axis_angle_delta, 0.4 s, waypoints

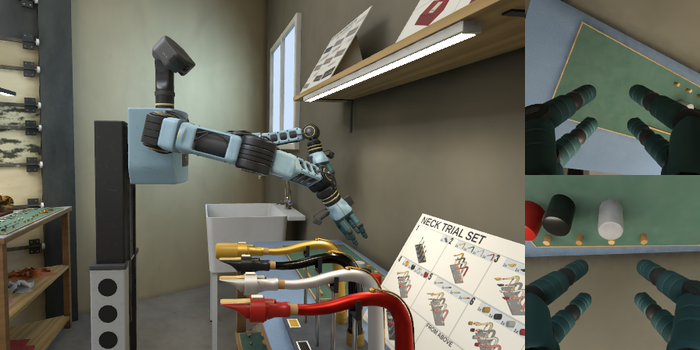R 670 -135 146, 57 0 -82, 0 100 0, 44, tips 19 -30 131, 19 30 131, -19 31 131, -19 -30 131. L 660 218 277, 23 -16 -96, 40 -88 24, 30, tips 19 23 131, 19 -23 131, -19 -23 131, -19 23 131. Base. Camera 222 -1348 427, 12 99 -7, 99 -12 1

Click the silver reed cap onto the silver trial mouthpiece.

right position: 0.2 0.0 -4.6; rotation: 0.49 -0.78 0.40 0.2; index: 0.0 0.1 0.0; middle: 0.0 0.0 0.0; ring: 0.0 0.0 0.0
left position: 0.0 0.0 0.0; rotation: -0.93 0.35 -0.10 0.1; gripper: 3.0; thumb: 0.0 0.0 0.0; index: 0.0 0.0 0.0; middle: 0.0 0.0 0.0; ring: 0.0 0.0 0.0
base: 0.0 0.0 0.0
